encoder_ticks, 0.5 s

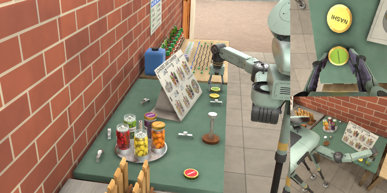R joints 96 96 -88 50 -86 95 -136, 447 -642 24, 1 0 -100, 100 -1 1, 57. Torso joints 617. Base. Camera 423 1407 848, 21 -89 -40, -98 -22 -1
3145,3141,1044,2618,1068,3128,506,57,617,0,0,2048

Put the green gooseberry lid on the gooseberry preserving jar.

3201,3191,1087,2841,1118,3171,683,48,617,0,0,2048
